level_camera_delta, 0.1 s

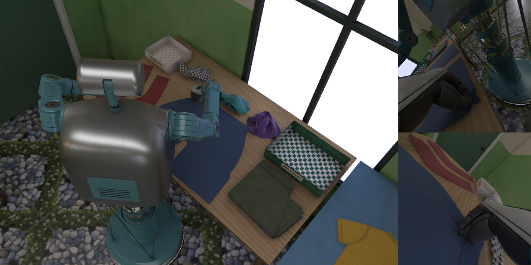R 27 1520 1289, -2 100 2, -60 -3 80, 0, tips 16 43 122, 21 57 125, 4 58 124. L -328 1519 1097, 2 100 -1, -80 2 60, 0, tips 17 -44 123, 22 -57 125, 4 -53 123. Base. Camera 1538, 2 82 58, 100 -3 0

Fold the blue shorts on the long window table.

R501490498500500500500t505531483i499477489m501489495 L503486497500500501501t504467481i497526487m501508496 B500500500
